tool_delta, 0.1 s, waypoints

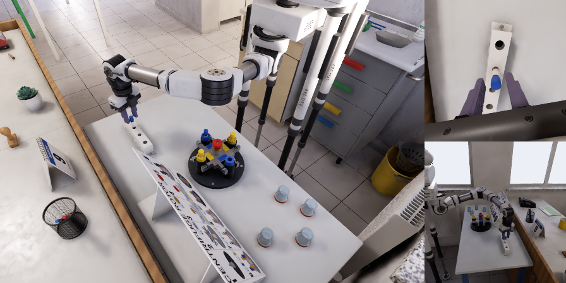R -307 671 737, 0 100 0, 52 0 85, 34. Base. Camera 774, 2 74 67, 100 -2 0

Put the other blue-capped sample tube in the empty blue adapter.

R500500501500500500476 B500501499
